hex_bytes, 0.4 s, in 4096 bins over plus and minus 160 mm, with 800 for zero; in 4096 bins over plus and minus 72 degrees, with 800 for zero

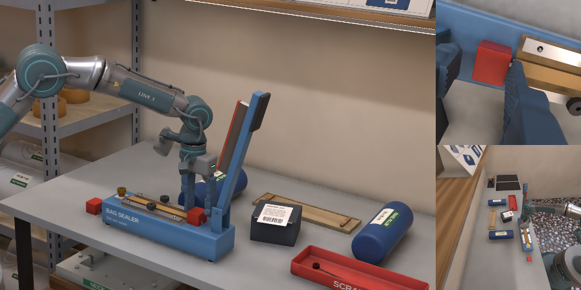R -36 743 1573, -1 100 0, -84 -1 54, 49. Base. Camera 854, 1 34 94, 100 -4 0

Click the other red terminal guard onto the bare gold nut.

801B516C8800800800703800800800
